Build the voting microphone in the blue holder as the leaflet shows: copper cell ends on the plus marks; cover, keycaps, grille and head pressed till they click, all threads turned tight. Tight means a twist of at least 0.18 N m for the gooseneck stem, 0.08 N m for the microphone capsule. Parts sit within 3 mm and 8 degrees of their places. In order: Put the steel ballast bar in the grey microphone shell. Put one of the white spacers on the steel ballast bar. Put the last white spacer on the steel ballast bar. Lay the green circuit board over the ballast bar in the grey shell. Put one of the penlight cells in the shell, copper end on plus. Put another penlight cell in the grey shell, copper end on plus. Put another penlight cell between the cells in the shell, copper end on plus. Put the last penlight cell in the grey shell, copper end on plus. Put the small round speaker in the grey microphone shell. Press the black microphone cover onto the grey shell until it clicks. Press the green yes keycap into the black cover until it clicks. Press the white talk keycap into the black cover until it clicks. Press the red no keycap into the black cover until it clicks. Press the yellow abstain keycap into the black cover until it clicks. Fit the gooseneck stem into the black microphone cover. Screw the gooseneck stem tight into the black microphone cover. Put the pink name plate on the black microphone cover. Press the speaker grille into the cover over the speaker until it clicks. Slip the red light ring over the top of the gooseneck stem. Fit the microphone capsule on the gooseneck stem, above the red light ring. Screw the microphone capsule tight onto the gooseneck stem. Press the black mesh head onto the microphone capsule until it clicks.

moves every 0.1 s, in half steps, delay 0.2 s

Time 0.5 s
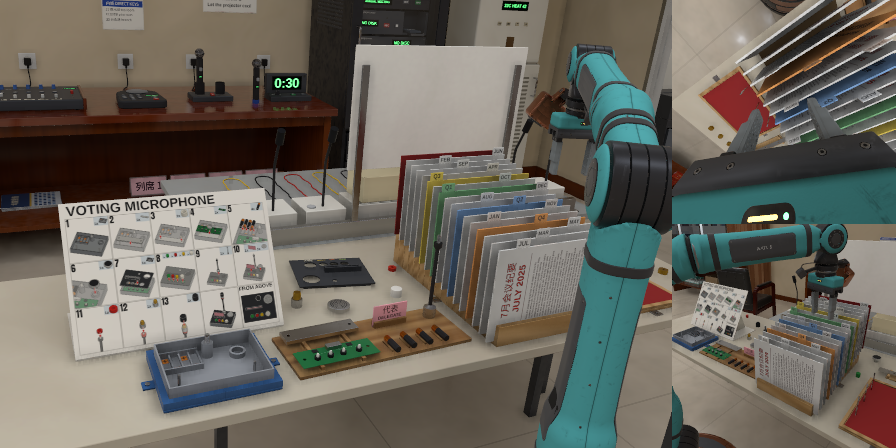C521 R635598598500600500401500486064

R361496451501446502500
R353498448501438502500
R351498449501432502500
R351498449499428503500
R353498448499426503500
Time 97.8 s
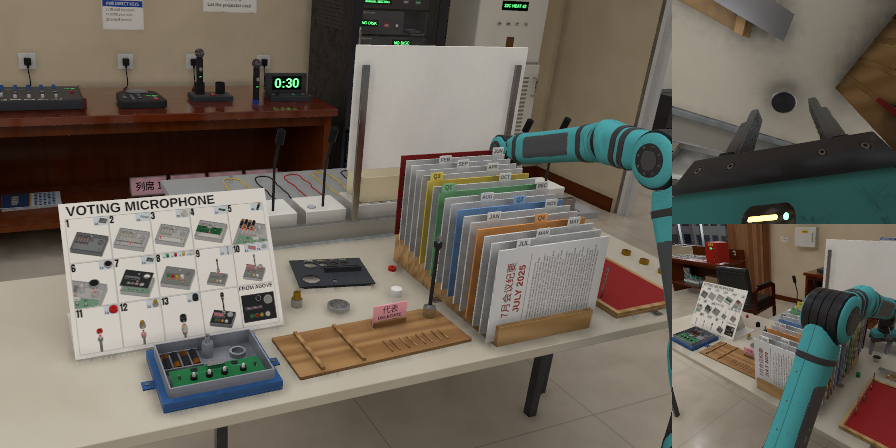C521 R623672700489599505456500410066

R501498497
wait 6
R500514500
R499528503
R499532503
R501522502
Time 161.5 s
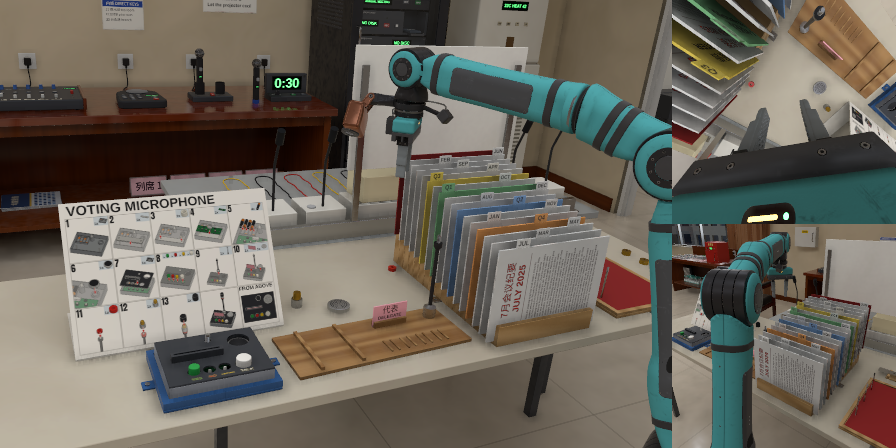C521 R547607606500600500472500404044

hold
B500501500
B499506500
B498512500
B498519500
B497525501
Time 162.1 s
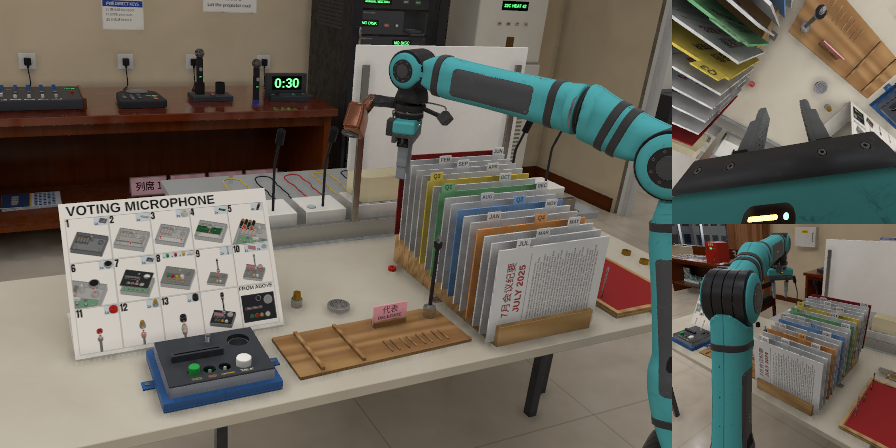C521 R546608607500600500472500404044

B496532501
B495537500
B494543500
B494548500
B493553500
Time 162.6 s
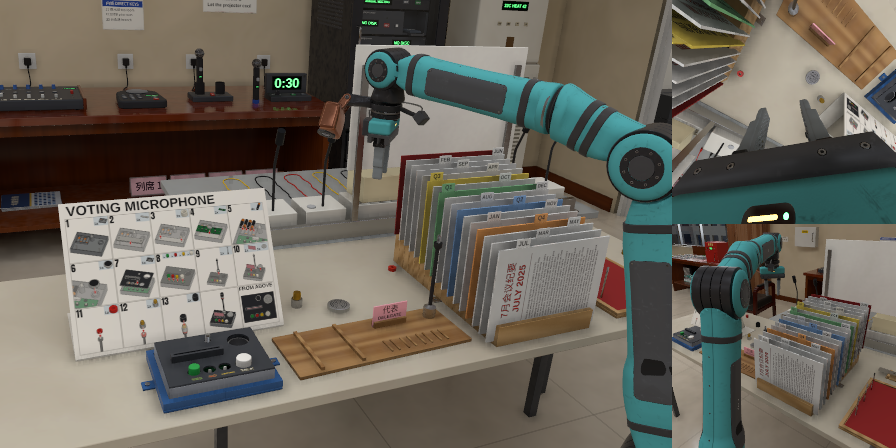C521 R532608603500600500472500404044

R502498499 B492557501
B492561501
B492565501
B491568500
B491570500
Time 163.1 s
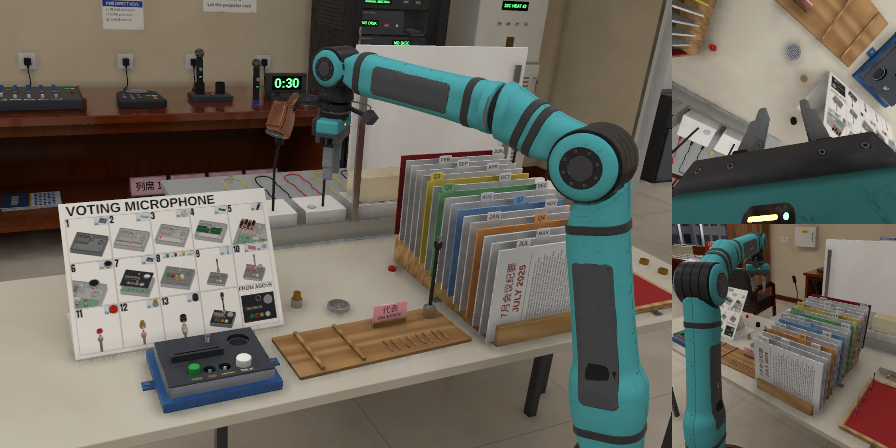C521 R503608596500600500472500404044

B490572501
B490573501
B490573500
B491573500
B491573501
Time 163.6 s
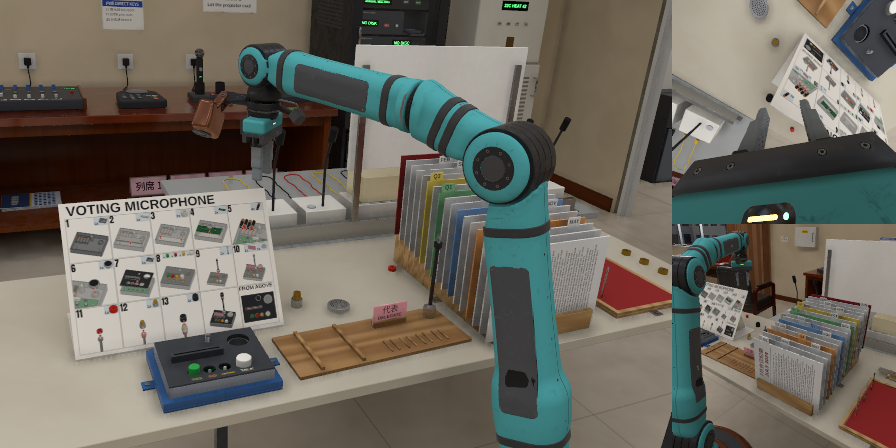C521 R465608588500600500472500404044

B490573501
B490571501
B491568501
B492565500
B492562500
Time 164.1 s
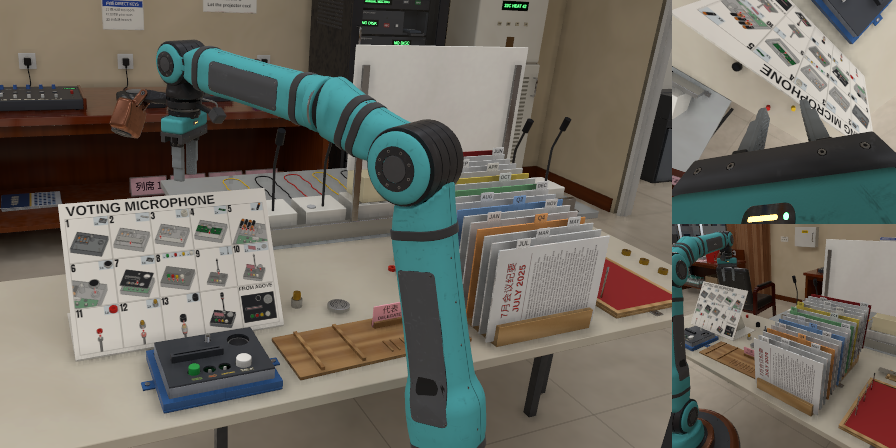C521 R427608579500600500473500404044

B492558501
B493553501
B494548500
B494543500
B495538500
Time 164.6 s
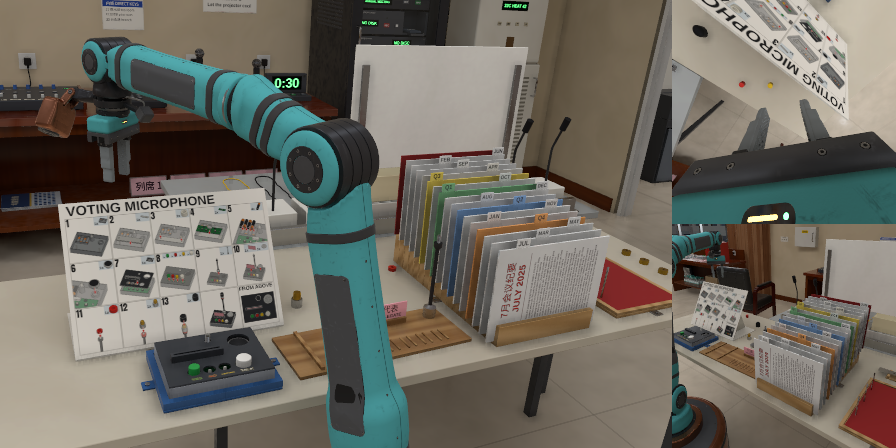C521 R395608571500600500473500404044

B496533500
B497526500
B497520500
B498513500
B499507500
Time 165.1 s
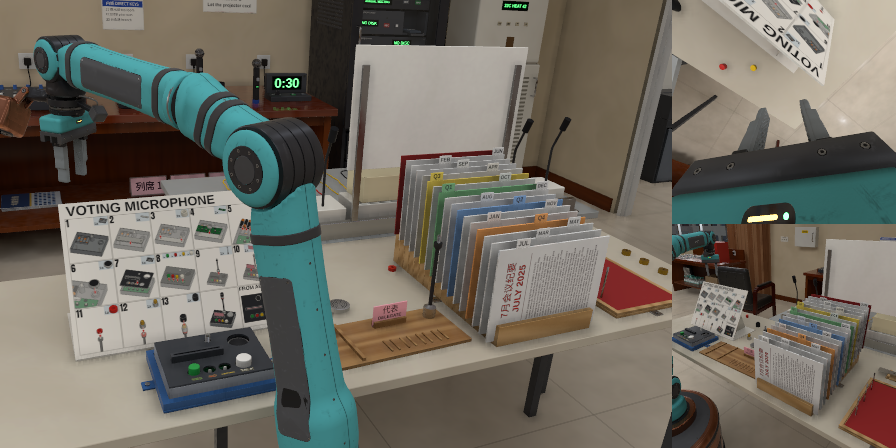C521 R376608567500600500473500404044

hold
hold
hold
hold
R507484505
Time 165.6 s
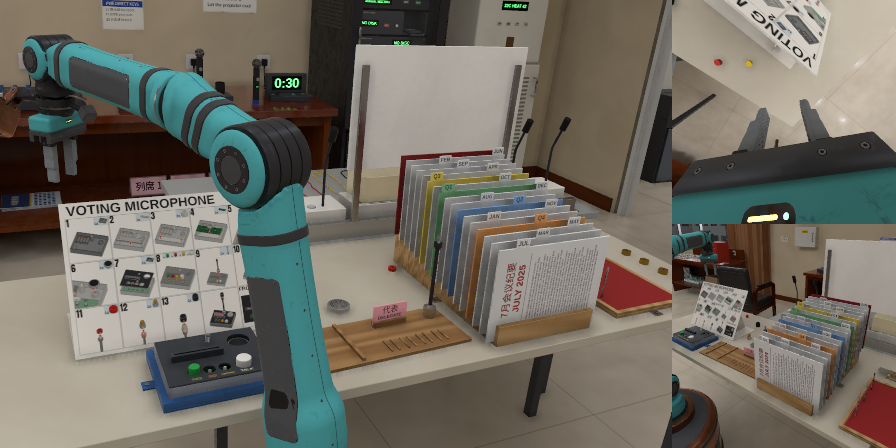C521 R372608566500600500473500404044

R515472515
R532468537
R550474562
R569484588500502500500
R582492603
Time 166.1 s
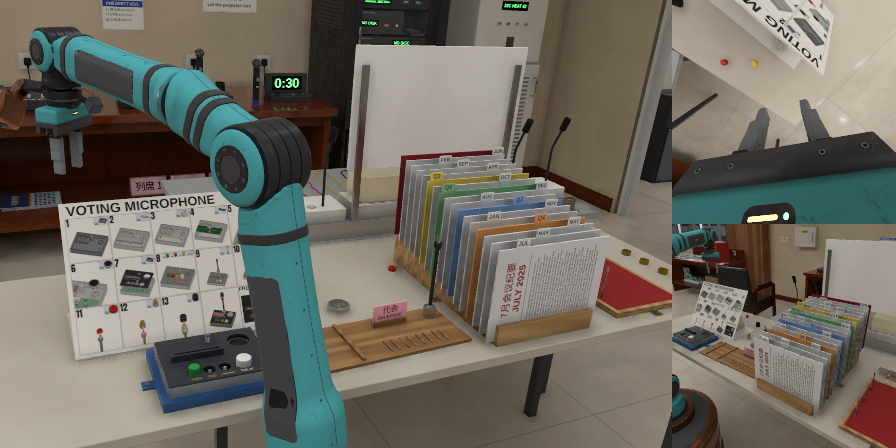C521 R376604570500600500473500404044

R589500613500502500500
R590506615
R588516609502502499500
R580528600
R564540579502502499500
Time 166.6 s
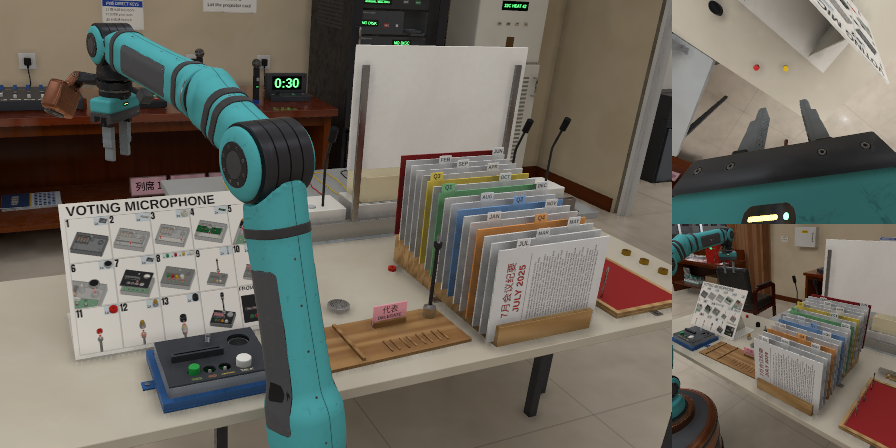C521 R394604595499600499472499404044

R544548556
R524544530
R513534511
R505516502
R504504498
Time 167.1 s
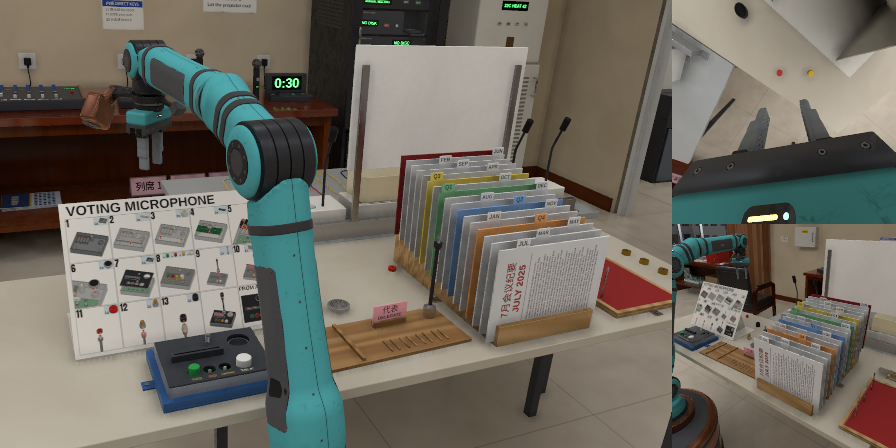C521 R405613610500600500471500404044

hold
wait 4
R504500503
R504508507
R504536511
R503570510
